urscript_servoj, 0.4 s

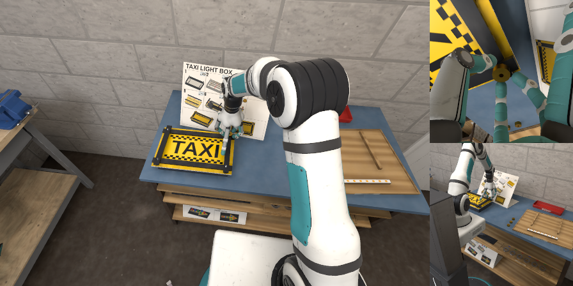R joints -21 39 93 0 48 101, 604 216 87, 1 0 -100, 19 -98 0, 32, tips 0 -24 146, 107 -35 135, 14 19 146, -14 19 146, -113 -37 129. Torso joints 718. Base. Head 8 53. Camera 16 199 796, 59 8 -80, 14 -99 0
servoj([-0.3748, 0.6734, 1.6153, 0.0035, 0.8436, 1.7542])
rq_move(204)
set_thumb([0.000, -0.024, 0.146])
set_index([0.107, -0.035, 0.135])
set_middle([0.014, 0.019, 0.146])
set_ring([-0.014, 0.019, 0.146])
set_little([-0.113, -0.037, 0.129])
set_torso([0.718])
set_base([0.000, 0.000, 0.0000])
set_head([0.1396, 0.9263])

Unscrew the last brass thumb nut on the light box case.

servoj([-0.3740, 0.6738, 1.6144, 0.0029, 0.8450, 1.7383])
rq_move(219)
set_thumb([0.000, -0.020, 0.146])
set_index([0.113, -0.037, 0.129])
set_middle([0.011, 0.015, 0.146])
set_ring([-0.011, 0.015, 0.146])
set_little([-0.112, -0.036, 0.129])
set_base([0.000, 0.000, -0.0001])
set_head([0.1379, 0.9261])
